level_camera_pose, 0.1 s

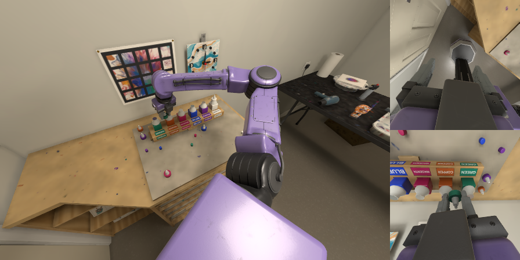R -153 439 493, -18 95 24, -76 2 -65, 31. L -368 250 -46, 0 100 0, 62 0 79, 94. Base. Head -52 48. Camera 1479, 0 75 66, 100 0 0
R462610373482595524424502435031 L408562239500600500562500579094 B500500500 E500500

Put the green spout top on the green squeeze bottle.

R449610374472595513457500410000
